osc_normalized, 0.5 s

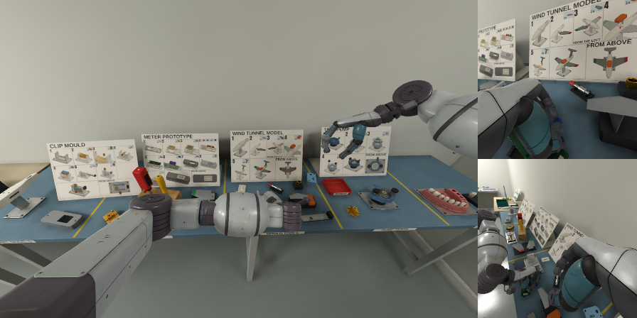R 615 -385 345, -29 30 -91, 72 69 0, 34, tips 21 31 153, 30 86 154, 6 86 154. L 616 -198 10, 28 -26 -92, -82 -56 -9, 2, tips 25 -41 133, 27 -73 135, 9 -54 88. Base. Camera 135 -3 687, 79 -3 -61, -4 -100 0

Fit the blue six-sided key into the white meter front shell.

[0.000, 0.000, 0.000, 0.000, 0.000, 0.000, 0.43, 0.000, 0.000, 0.000, 0.000, 0.000, 0.000, 0.000, 0.000, 0.000, -0.001, 0.001, 0.105, 0.000, 0.000, 0.000, 1.00, 0.000, -0.008, -0.004, 0.000, 0.000, 0.000, 0.003, -0.006, -0.012, 0.000, 0.000, 0.000]
